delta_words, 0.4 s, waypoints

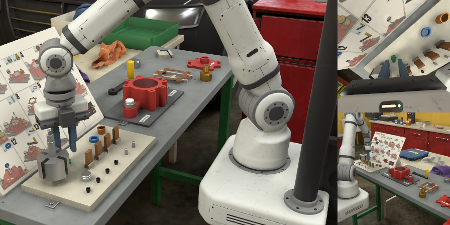R -236 514 852, 0 100 0, 86 0 52, 24. Camera 558, 1 44 90, 100 -1 0

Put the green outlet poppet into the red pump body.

R down 12 tipaway 0
